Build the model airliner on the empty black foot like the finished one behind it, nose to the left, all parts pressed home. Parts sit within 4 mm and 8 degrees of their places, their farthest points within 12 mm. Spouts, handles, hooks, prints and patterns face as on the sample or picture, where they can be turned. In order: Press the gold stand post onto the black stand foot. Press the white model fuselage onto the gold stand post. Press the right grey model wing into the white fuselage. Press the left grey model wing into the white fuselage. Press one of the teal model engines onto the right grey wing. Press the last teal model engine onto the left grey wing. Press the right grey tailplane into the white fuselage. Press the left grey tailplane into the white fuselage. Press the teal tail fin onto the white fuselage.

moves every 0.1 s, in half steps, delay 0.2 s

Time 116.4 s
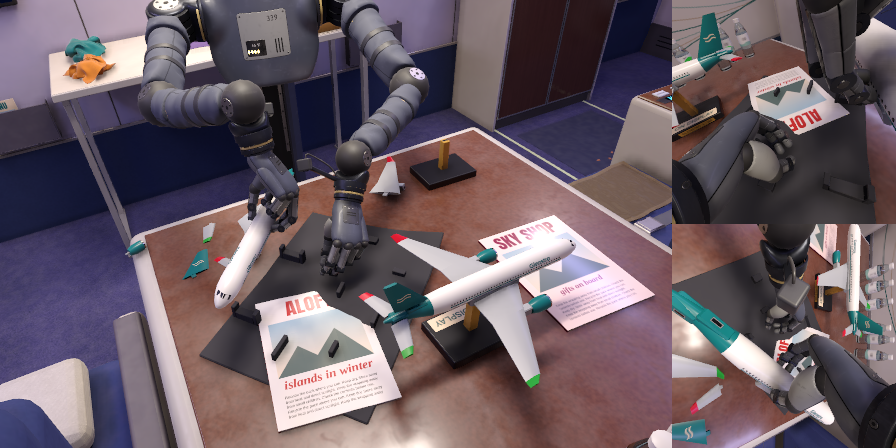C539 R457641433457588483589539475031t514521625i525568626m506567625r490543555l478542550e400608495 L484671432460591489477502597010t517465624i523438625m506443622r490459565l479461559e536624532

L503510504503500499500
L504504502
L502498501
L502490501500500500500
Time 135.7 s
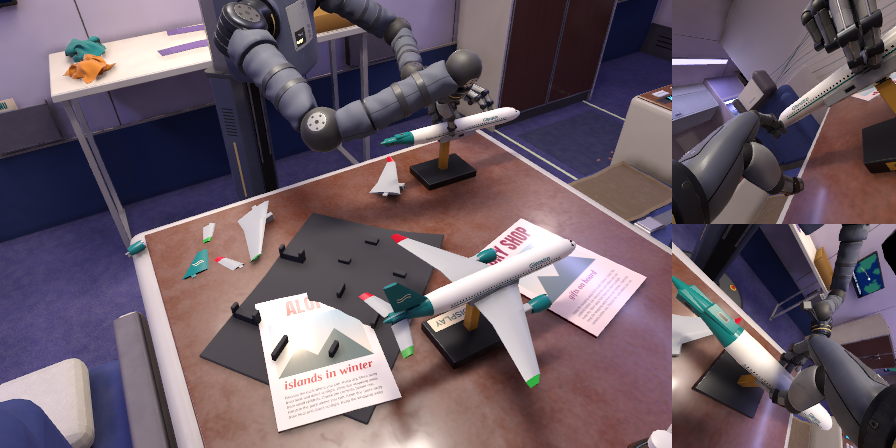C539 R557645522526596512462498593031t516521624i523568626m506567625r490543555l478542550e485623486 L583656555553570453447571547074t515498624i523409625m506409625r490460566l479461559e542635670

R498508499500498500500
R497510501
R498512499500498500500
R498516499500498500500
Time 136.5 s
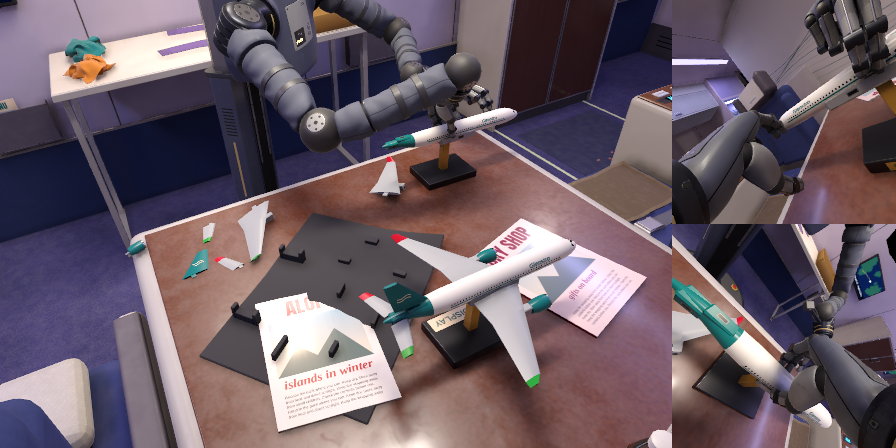C539 R557646522527595513461499592031t514521624i523568626m506567625r490543555l478542550e484624486 L583656555553570453447571547074t515498624i523409625m506409625r490460566l479461559e542635670

R500522500
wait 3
R500518500
R498516499499500502500
R498510499t505538486m499484493
R497506501500500500500
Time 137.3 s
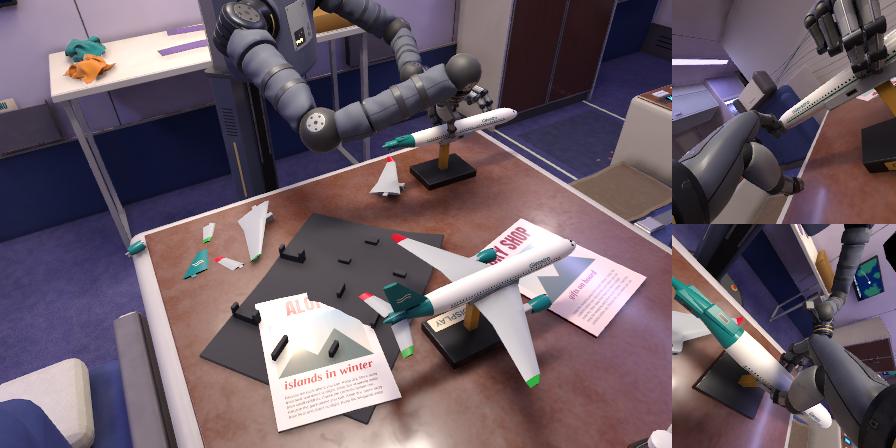C539 R557646522527595514460498592031t514522624i523568626m506567625r490543555l478542550e484624486 L583656555553570453447571547074t515498624i523409625m506409625r490460566l479461559e542635670

R497502501
R497500501
hold
hold
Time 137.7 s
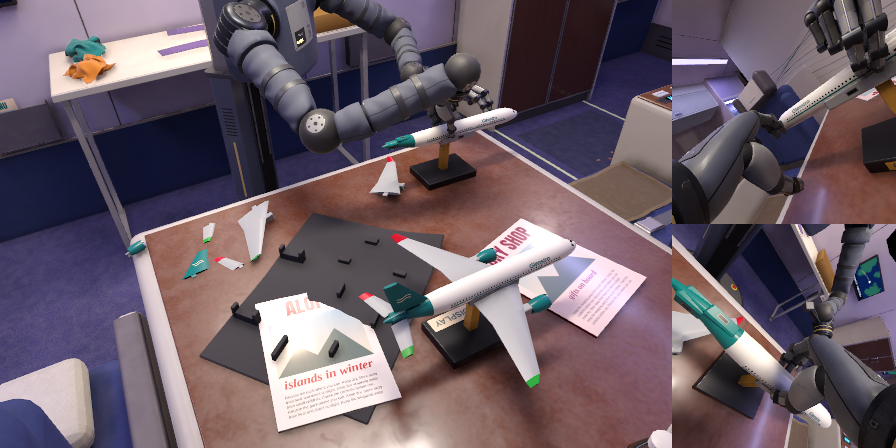C539 R557646522527595513461498592031t514522624i523568626m506567625r490543555l478542550e484624486 L583657555553570453447571547074t515498624i523409625m506409625r490460566l479461559e542635670

Rt502520495i499490497m500492497 L500488500
R498500499t500501500i499500500m500499500 L500474500
Rt500499500i500501500m500501500 L499454502
R499498497t500498500i500503500m500503500 L499438502
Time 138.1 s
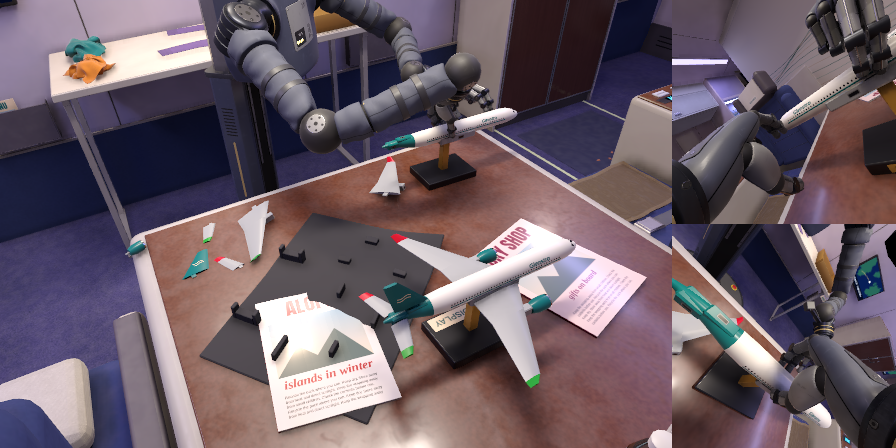C539 R557646522527595513461498592032t514521624i523568626m506567625r490543555l478542550e484624486 L583655555553570453447571547074t515498624i523409625m506409625r490460566l479461559e542635670

R499494497t500497500i500504500m500504500 L500424500e527458500
R497488501t501496500i500506500m500506500r500499502l500499501 L498418499
R494476504t501498500i501504500r500498506l501498505 L498420499
R493466505t501500500r500499505l501499504 L500430500
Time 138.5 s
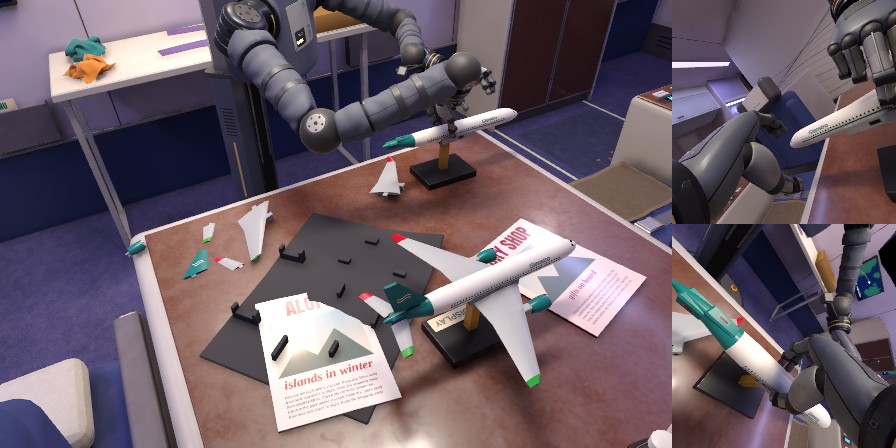C539 R557645521527595514461498592039t514518625i522572626m506571625r490543555l478542551e484624486 L583641555553570453447571547074t515498624i523409625m506409625r490460566l479461559e546629671

R492456507t500502500m501501500r500499503l501498504e503472486 L502448501
R495450506t500502500r500499505l500499504e503462481 L500466500
R496456503l500499504e504468487 L500484500
R498468504r500500504
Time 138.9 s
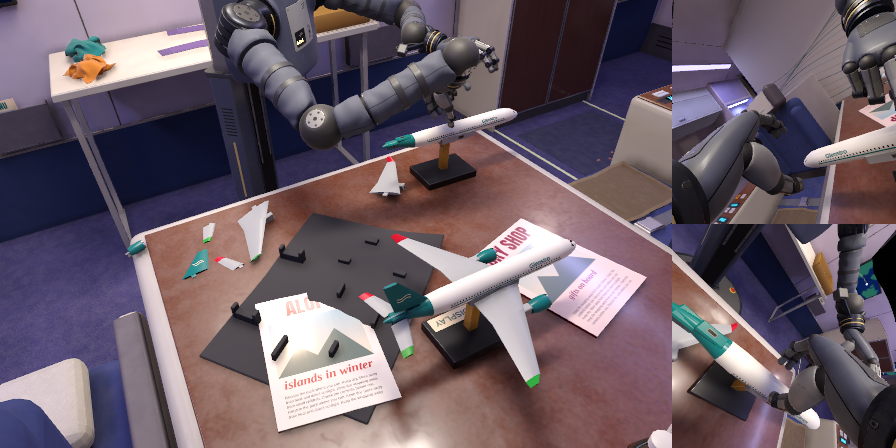C539 R555638522527595513461498592043t515517625i523575626m506575625r490541561l478539555e484621484 L583628555553571453447571547074t515498624i523409625m506409625r490460566l479461559e550621670

R500482500l501500502 L500500500
hold
hold
hold
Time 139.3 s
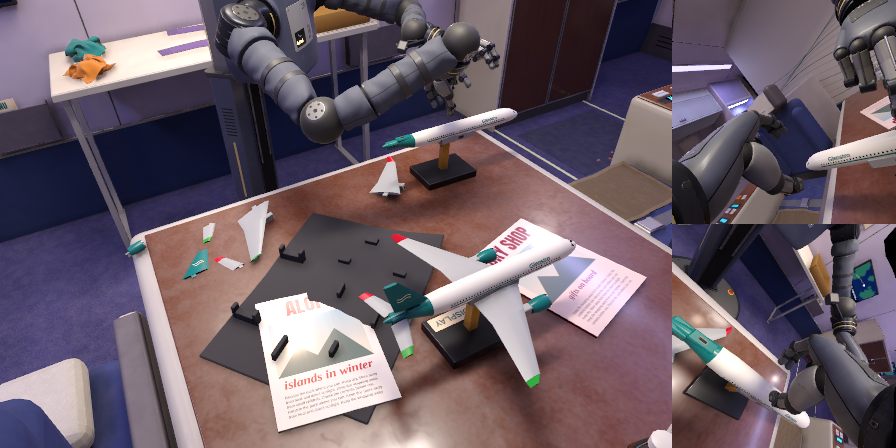C539 R555632523527595513461498592042t515518625i523575626m507575625r490540566l479539559e485616482 L583626555553571453447571547074t515498624i523409625m506409625r490460566l479461559e550620670

B500500498
B500500492
B500500484
R498500499 B500500474
L499500497 B500500466
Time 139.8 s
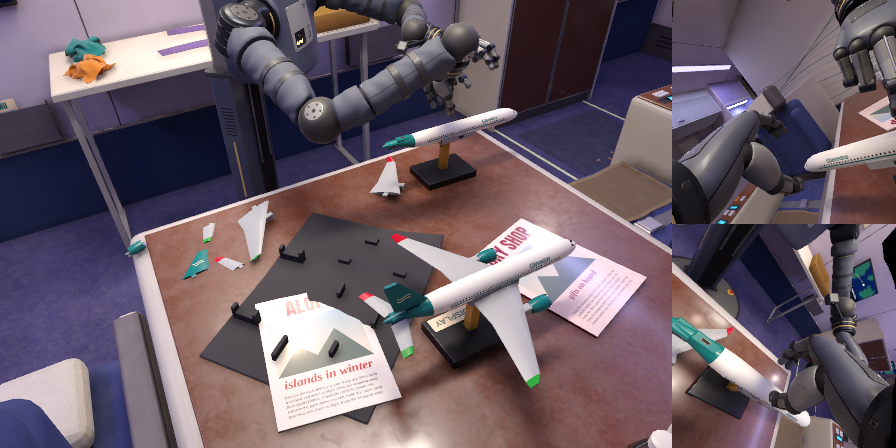C539 R554632521527595513462498592042t515518625i523575626m507575625r490540566l479539560e484616482 L582627553552570452448571547074t515498624i523409625m506409625r490460566l479461559e551620669

B500500458
R498500499 B500500451
R498500499 L498500499 B500500444
B500500437
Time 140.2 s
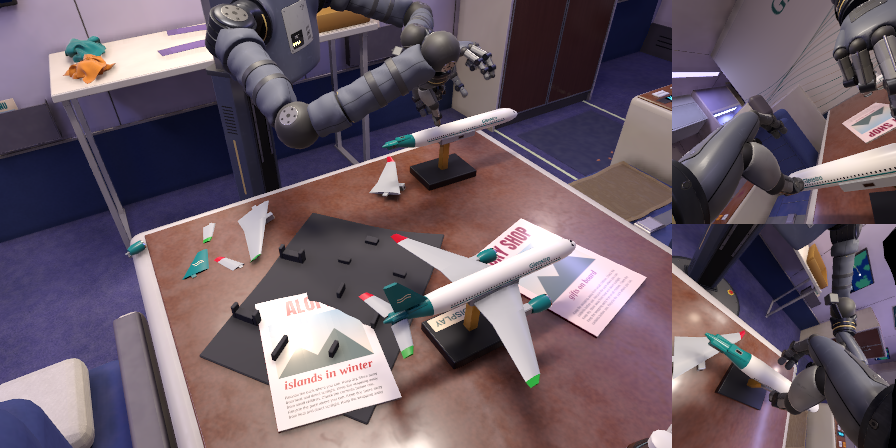C539 R544632510528595510472498596042t515518625i523575626m507575625r490540566l479539560e473616478 L576627538547570447453571553074t515498624i523409625m506409625r490460566l479461559e557620658

R497500496 B500500432
L498498499 B500500427
L498498499 B500500423
B500500420
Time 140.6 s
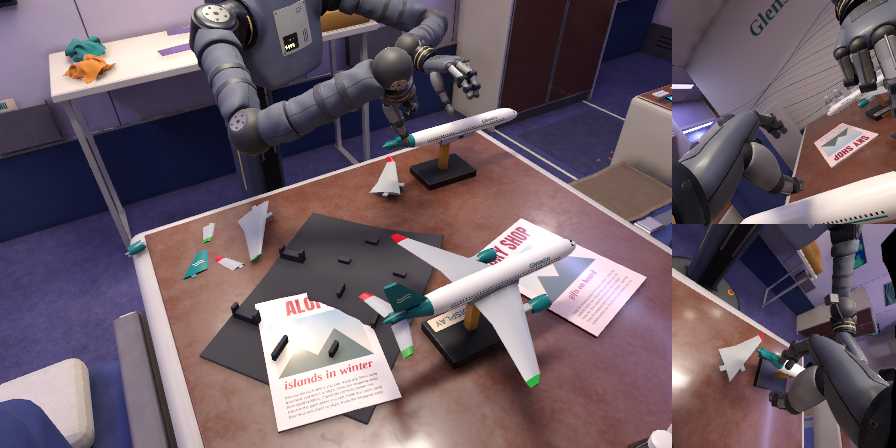C539 R524632491530595504491498600042t515518625i523575626m507575625r490540566l479539560e449616475 L561627513536570439464571561074t515498624i523409625m506409625r490460566l479461559e565621636

L498500499 B500500418
B500500417
B500500416
B500500416
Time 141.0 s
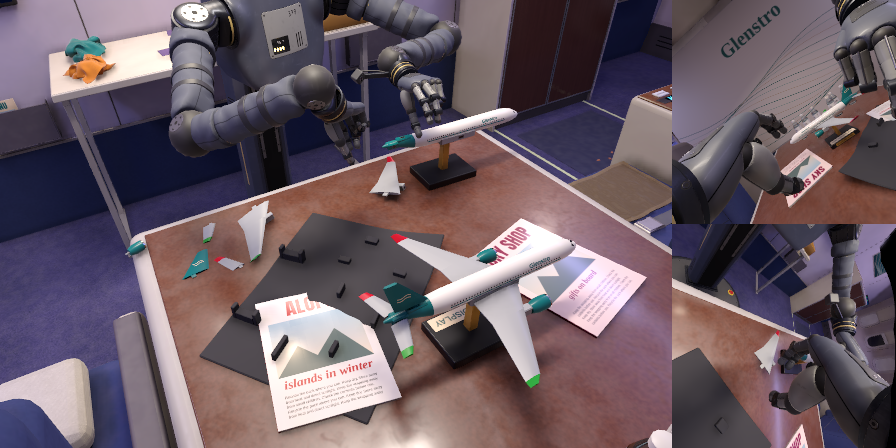C539 R495632475530595497515498599042t515518625i523575626m507575625r490540566l479539560e419616476 L536627487520570432480571567074t515498624i523409625m506409625r490460566l479461559e569621606

L499500502500502500500 B500500418
B500500421
L502498501 B500500424
B500500428
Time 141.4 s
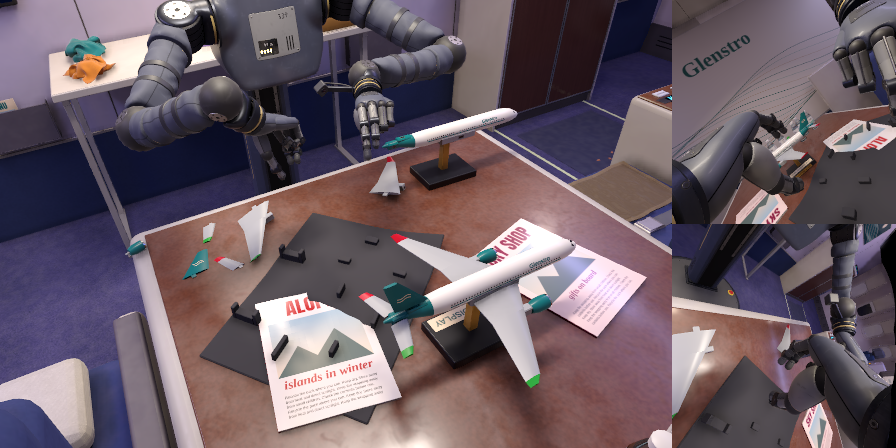C539 R462632465529595490539498592042t515518625i523575626m507575625r490540566l479539560e388616486 L504627467502571429497571571074t515498624i523409625m506409625r490460566l479461559e566621574

B500500433
B500500439
R502498501 L502500501 B500500445
B500500452
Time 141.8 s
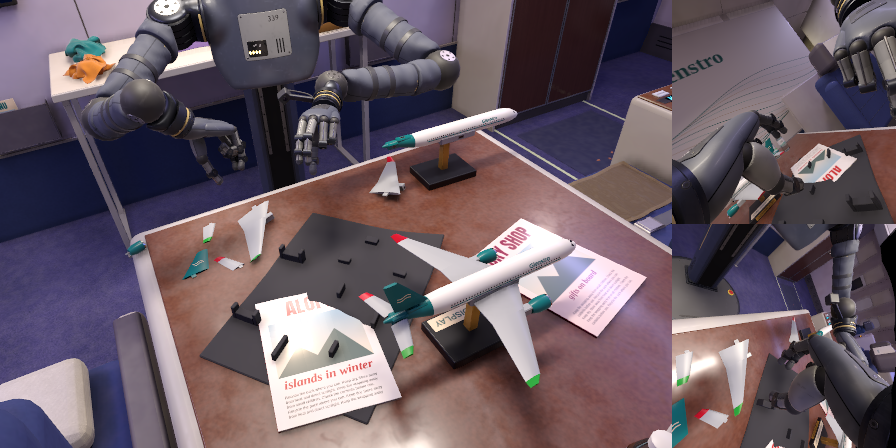C539 R433632464526595484557498582042t515518625i523575626m507575625r490540566l479539560e364616500 L475626457487571430512571569074t515498624i523409625m506409625r490460566l479461559e557620548

B500500460
R502500501 L502500501 B500500468
B500500476
L504500502500498500500 B500500485
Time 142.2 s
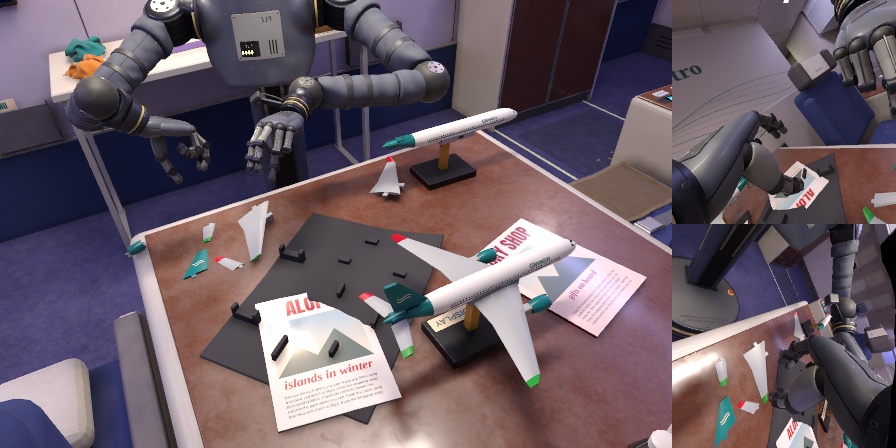C539 R414632466524595481568498574042t515518625i523575626m507575625r490540566l479539560e350616512 L455626454478571433522571567074t515498624i523409625m506409625r490460566l479461559e547620532

R504500500 B500500493
hold
hold
hold
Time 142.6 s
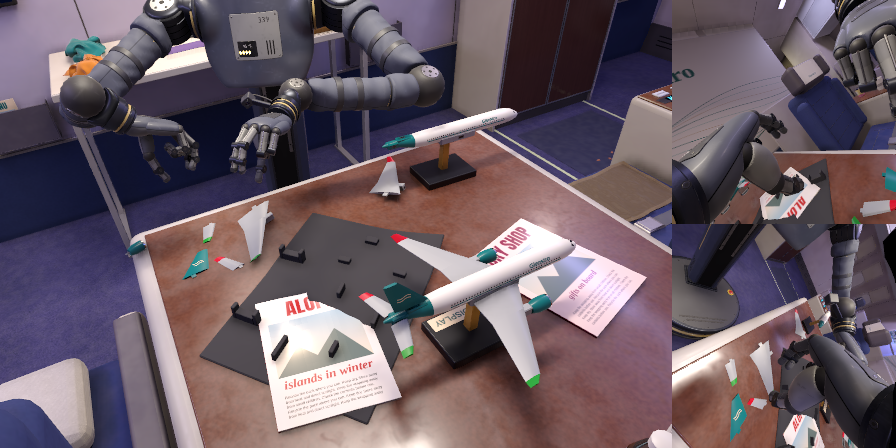C539 R409632468523595480570498571042t515518625i523575626m507575625r490540566l479539560e345616517 L449627454476571433524571567074t515498624i523409625m506409625r490460566l479461559e544621527

L500500500
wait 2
R510508507496502498500t500506500i500494500m500495500 L501500503502504496500
R522520515494504495500 L499500506505508494500
R539536526489506490500t500506500i500494500m500495500 L498500513508512488500
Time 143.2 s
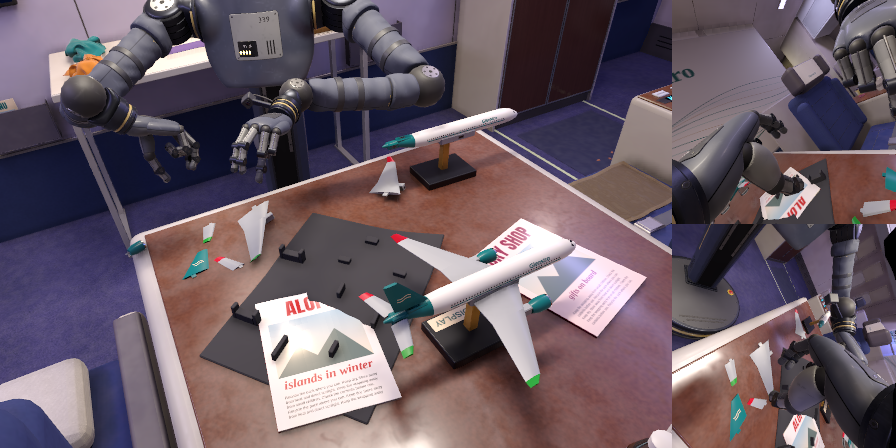C539 R409632468523595480571498571042t515518625i523575626m507575625r490540566l479539560e346616517 L449627454476571434524571567074t515498624i523409625m506409625r490460566l479461559e544621527

R555550534484510488500t500505500i500494500m500495500 L496502516512518484500
R568562543478512485500t500505500i500494500m500495500 L497504519514524480500
R574568548477512484500t500505500i500494500m500495500 L497502519517526479500
R576570549476512481500t500505500i500494500m500495500 L496502521518526478500
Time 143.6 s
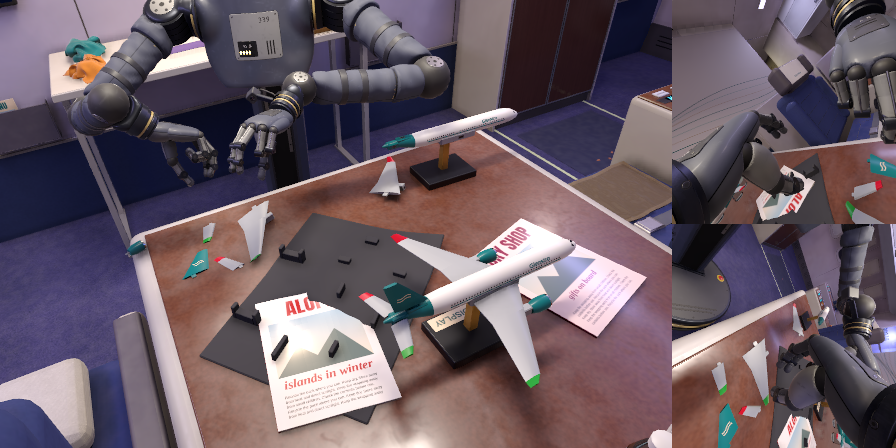C539 R419640473528591469575500567027t515526625i523567626m507568625r490540566l479539560e343624522 L449628456476578442538563568074t515498624i523409625m506409625r490460566l479461559e546615526

R576570549476512481500t500505500i500494500m500495500 L496504521518526478500
R571564546478512482500t500505500i500493500m500495500 L495512520518526478500
R562556542481510484500t500505500i500493500m500494500 L497520519518524478500
R548542530486506488500t500505500i500493500m500494500 L496534521518526478500
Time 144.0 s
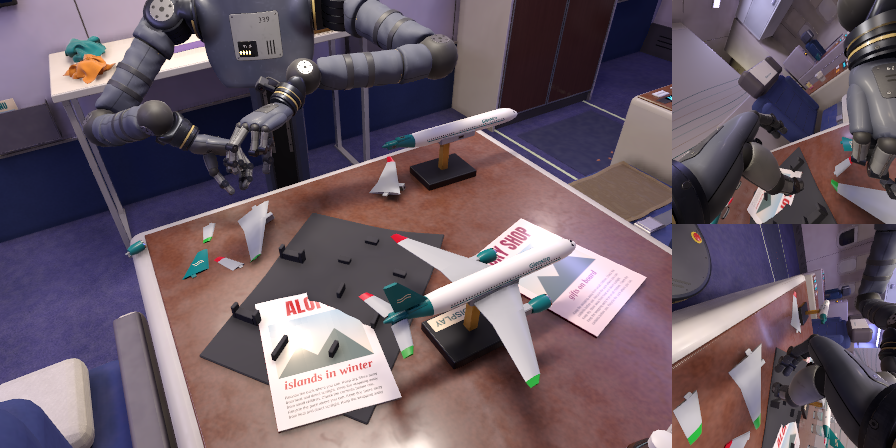C539 R435655483535580451580501559014t515532625i524559626m507561626r490540566l479539560e342638534 L448629461480588456560546565074t515498624i523409625m506409625r490460566l479461559e549603524

R530528520490504493500t500506500i500494500m500494500 L495550520518526478500e487466487
R515514510t500506500m500494500 L495562520516526477500e483472485
Rt500506500 L495570520516526477500
Rt500506498i500498499m500497498 L494572521518526478500
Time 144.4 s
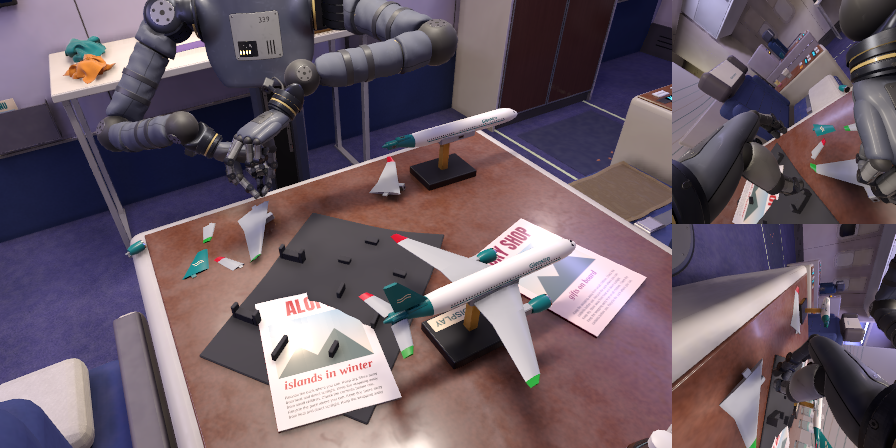C539 R444663488538572442583500555000t515538625i524551626m507554626r490540566l479539560e345647542 L448638466489595471578527557074t515498624i523409625m506409625r490460566l479461559e548594522

Rt501513495i499495498m499494497r500500498l500500498 L495572520518524478500
Rt501507497i499498499m499497498r500500497l501500497 L495568520515524478500
Rt501504499i500501500m500499500r500500497 L496560518514522480500
Ri500501500m500499500r500500497l500501498 L496544513512516486500
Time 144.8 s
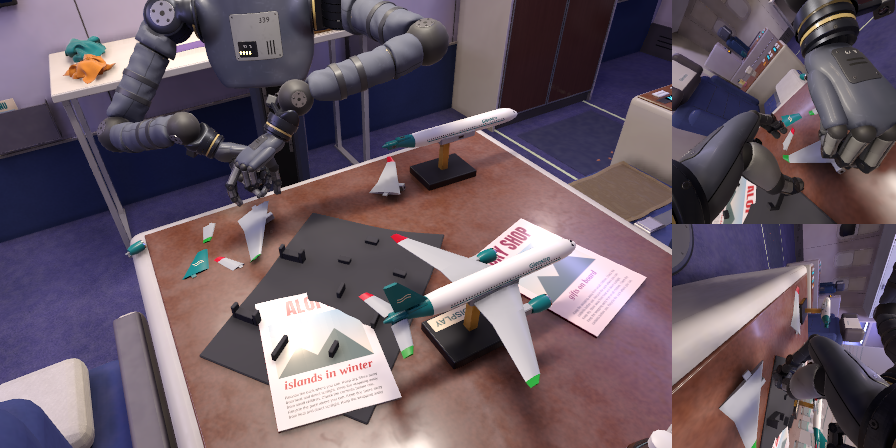C539 R445663489538572442583500555000t514541624i523548625m506550625r490540565l479539559e345648542 L447653471501599484590506543074t515498624i523409625m506409625r490460566l479461559e542592518

Rt501505499r500501498 L496528507506510492500
Rt501505499l500501499 L498514504502504496500
Rt501504499
Ri501502500r500500501
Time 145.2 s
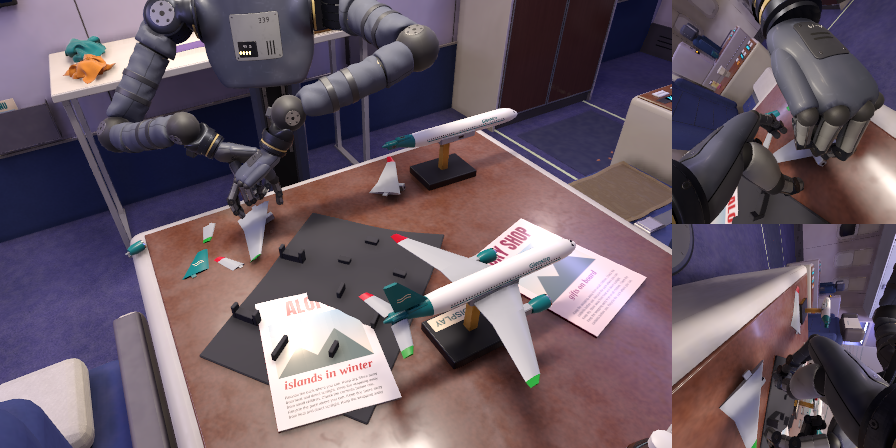C539 R445663489538572442583500556000t514540625i523548625m506550625r490541562l479540556e345648542 L446662473508599490594495533074t515498624i523409625m506409625r490460566l479461559e537594515

Rt501503498l500500501
hold
R500500500r500500501l500499501
Rt501505499i500501500
R498502499r500500499l500500499
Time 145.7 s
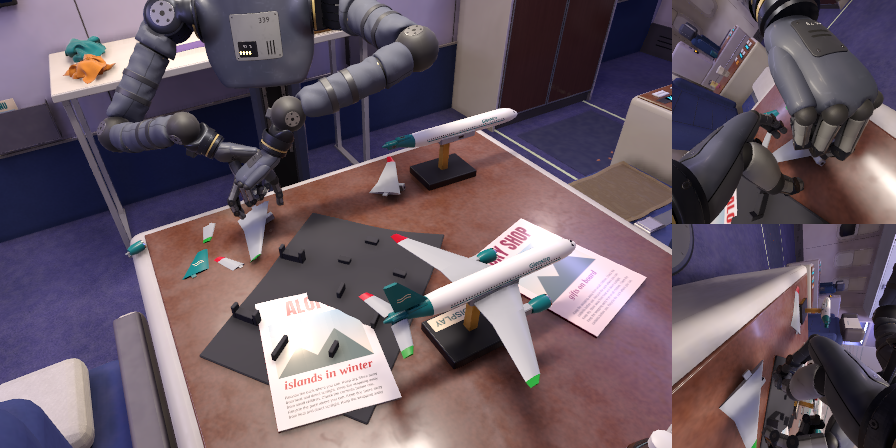C539 R445663489538572442583500556000t514540624i523548625m506550625r490541562l479540556e345648542 L446662473509599490594495534074t515498624i523409625m506409625r490460566l479461559e537594515

hold
R500500500r500500498
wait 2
Ri501502500r500500501
hold
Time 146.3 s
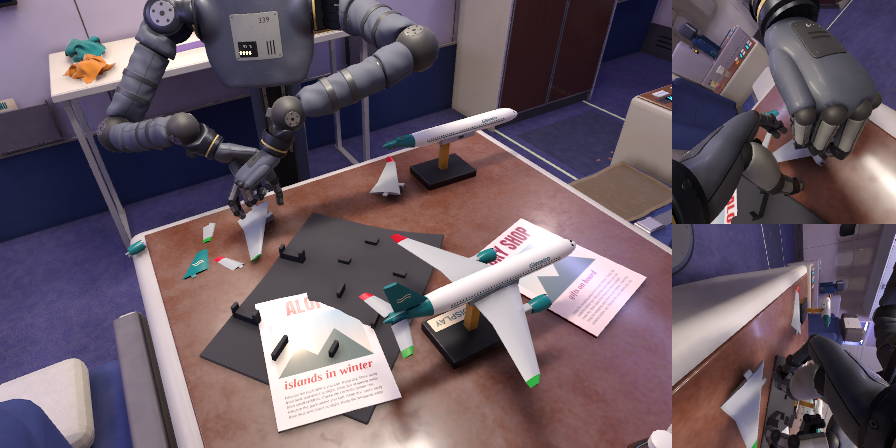C539 R444663488538572442583500556000t514540625i523547625m506550625r490541561l478540556e345648542 L446662473509599490594495534074t515498624i523409625m506409625r490460566l479461559e537594515

Rt501504498l501500500
Rt501504499
Rl501500501
Rl501500500
Rr500500499l500500499
Rr499500500l499500500
Rt501503499l500500501
Rr500500501
hold
Rt501504498
hold
Rt501505498i500502500
R497502501r500500499l500500499
R493506501
R488512501r500501498l500500499
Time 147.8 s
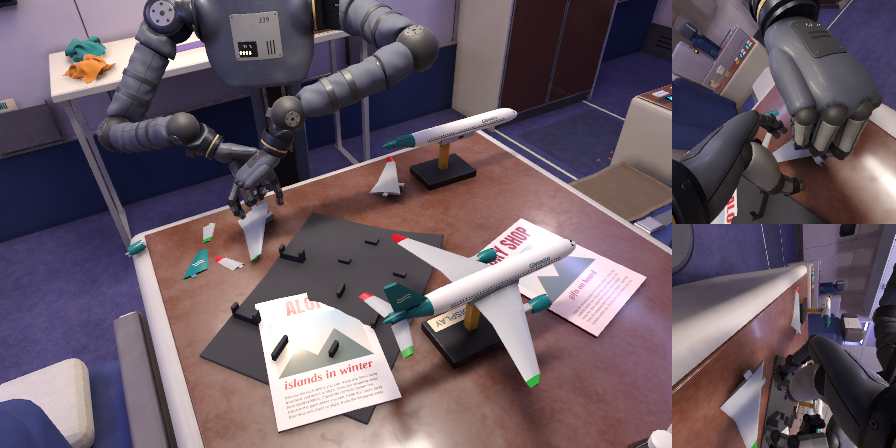C539 R444663488538572442583500556000t514540624i523547625m506550625r490541563l479540557e345648542 L446662473509599490594495534074t515498624i523409625m506409625r490460566l479461559e537594515

R484518501
R484522501
R489520499l500500499
R496518500
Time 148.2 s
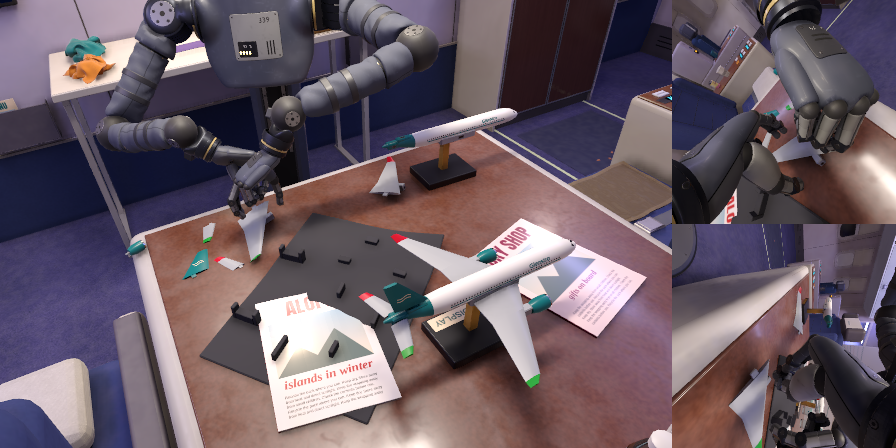C539 R442665489538572442583500556000t514540624i523548625m506550625r490541561l478540556e343648544 L446662473509599490594495534074t515498624i523409625m506409625r490460566l479461559e537594515

R500520500
R500518500
R500512500
R500508500
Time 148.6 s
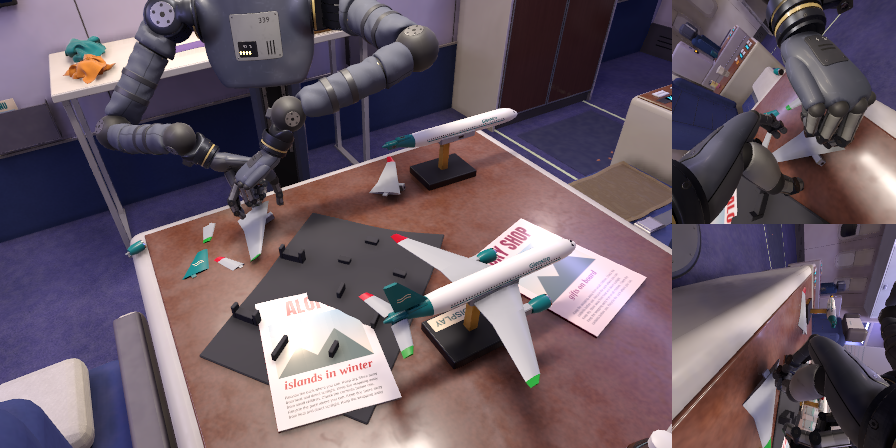C539 R441670488538572442583500556000t514540624i523548625m506550625r490542561l478540555e342648546 L446662473509599490594495534074t515498624i523409625m506409625r490460566l479461559e537594515

hold
R500502500i501502500
Rt500504499
hold
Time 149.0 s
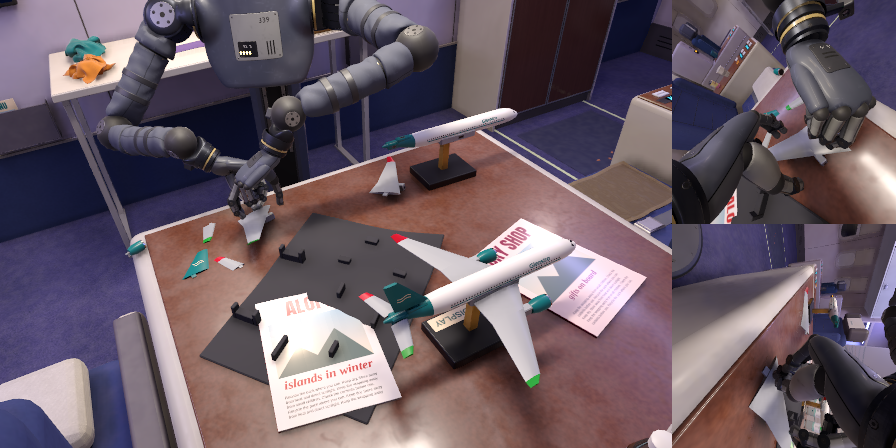C539 R441672488538572442583500556000t514540624i523548625m506550625r490542561l478540555e342649547 L446662473509599490594495534074t515498624i523409625m506409625r490460566l479461559e537594515

hold
L496506500501500498500
L490516502503500495500
Rt501505499 L484526501504500493500
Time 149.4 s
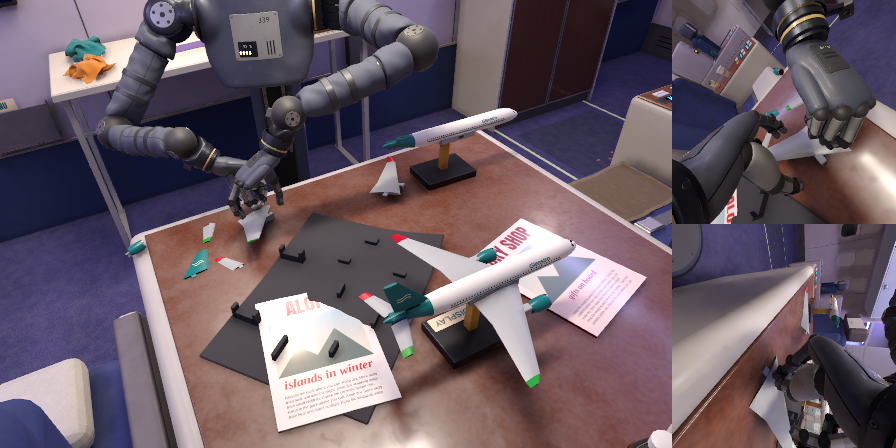C539 R441672488538572442583500556000t514540624i523547625m506550625r490542561l478540555e342649547 L446662473509599490594495534074t515498624i523409625m506409625r490460566l479461559e537594515

L479530498504500493500
L480532499504500493500e469504487
L487530500
L494526499501500498500
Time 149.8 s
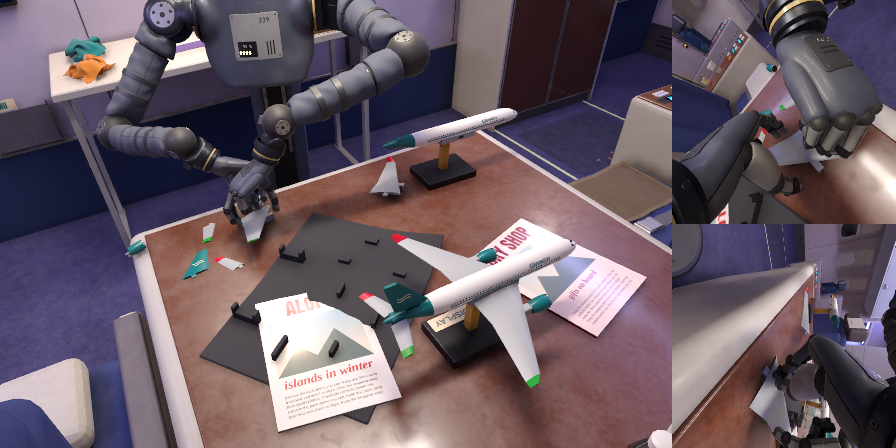C539 R441672488538572442583500556000t514540624i523547625m506550625r490542561l478540555e342649547 L443668473514599493594489533074t515498624i523409625m506409625r490460566l479461559e532596512

Rt501504498l501500501 L501524498
Rr500500501 L503520499
L503514499
hold
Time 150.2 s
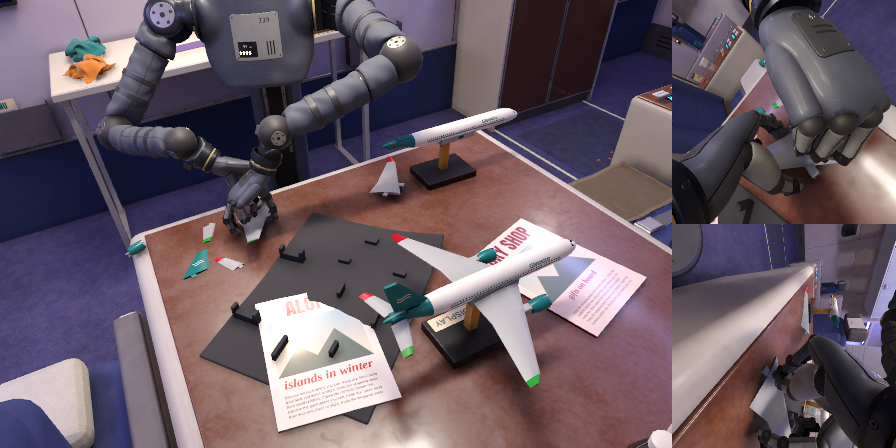C539 R441672488538572442583500556000t514540624i523547625m506550625r490542561l479540555e342649547 L442674473515599494593488533074t515498624i523409625m506409625r490460566l479461559e528598511

Rr500500499l500500499
Li501499501
hold
Lt500496500i500505500m500504500
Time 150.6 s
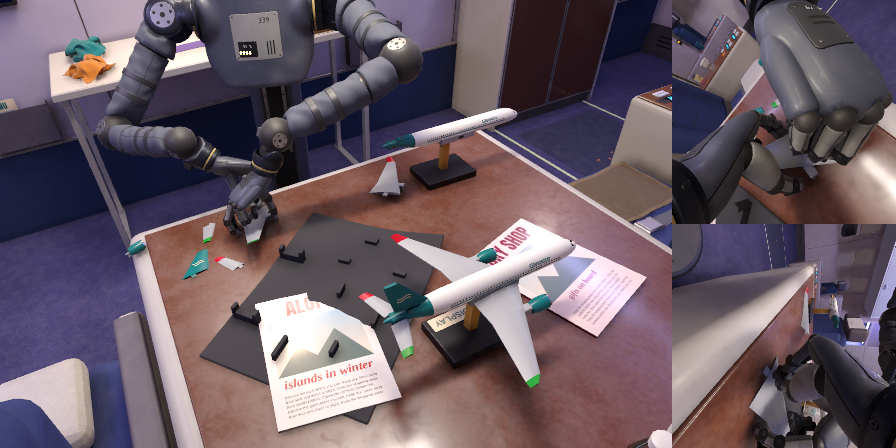C539 R441672488538572442583500556000t514540624i523547625m506550625r490542561l479540555e342649547 L442674473514599494594488533074t515498624i523410625m506409625r490460566l479461559e528599511

Lt500495500i500503500m500505500
Lm500505500
Lt500496500i500505500m500505500
Lt500496500i500504500m500505500
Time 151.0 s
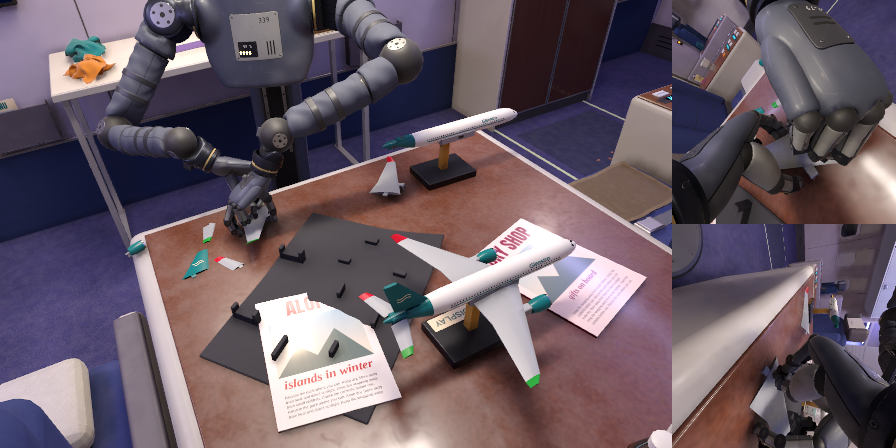C539 R441672488538572442583500556000t514540624i523547625m506550625r490541560l479540555e342649547 L442674473514599494594489533067t515494624i524412626m506413625r490460566l479461559e528599511

Lt500496500i500504500m500505500
Lt500496500i500505500m500505500
Lt500496500m500505500
Lt500496500i500505500m500505500
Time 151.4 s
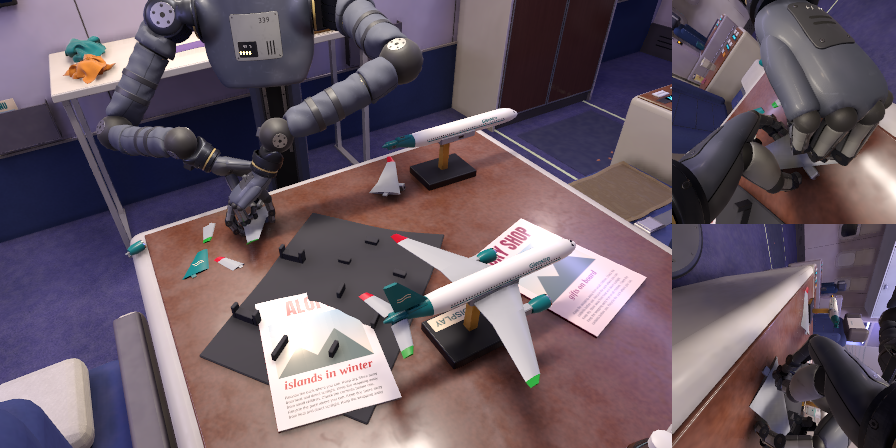C539 R441672488538572442583500556000t514540624i523547625m506550625r490541560l479540555e342649547 L442674473514599494594489533059t515490624i524413625m506419626r490460566l479461559e528599511

Lt500496500i500505500m500505500
Lt500496500i500505500m500505500
Lt499496500i500505500m500505500
Lt499501500i500505500m500501500
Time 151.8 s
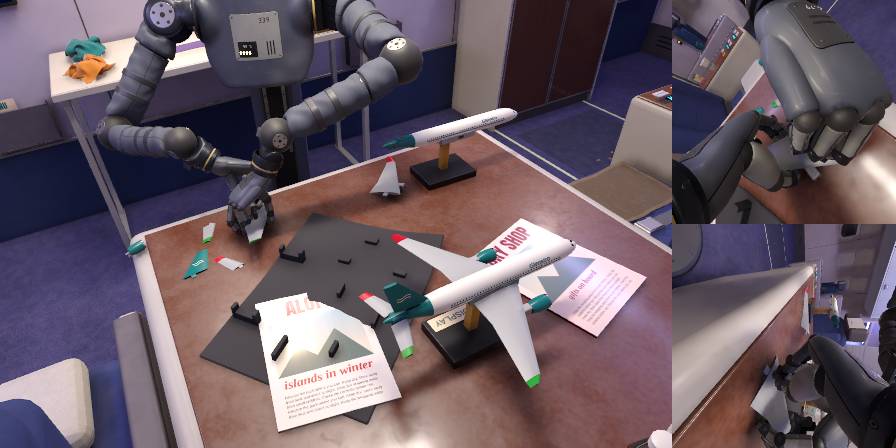C539 R441672488538572442583500556000t514540624i523547625m506550625r490541560l479540555e342649547 L442674473514599494594488533049t516485625i524418625m506425626r490460566l479461559e528599511

Li500505500
Lt500501500i500505500
Lt500497500i500501500m500502499
Lt501489499i500502500m500505499r500499499l500500499
